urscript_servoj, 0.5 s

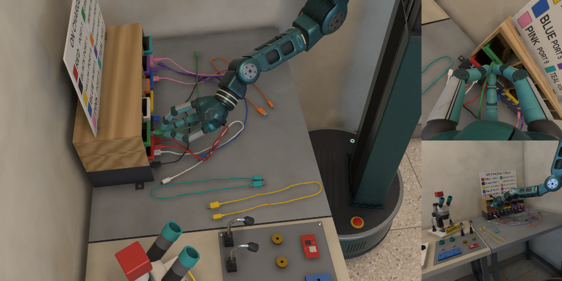R joints -42 8 78 36 -28 49, 515 353 157, 90 27 -33, 37 -88 29, 3, tips 0 -10 152, 9 5 153, -8 4 152. Torso joints 766. Base. Camera 245 1081 1058, 13 -61 -78, -99 -14 -6
servoj([-0.7333, 0.1367, 1.3620, 0.6306, -0.4827, 0.8490])
rq_move(251)
set_thumb([0.000, -0.010, 0.152])
set_index([0.009, 0.005, 0.153])
set_middle([-0.008, 0.004, 0.152])
set_torso([0.766])
set_base([0.000, 0.000, 0.0000])

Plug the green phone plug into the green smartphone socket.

servoj([-0.7305, 0.1590, 1.3683, 0.5798, -0.5245, 0.9413])
rq_move(255)
set_thumb([0.000, 0.000, 0.147])
set_index([0.008, 0.005, 0.153])
set_middle([0.001, -0.001, 0.147])
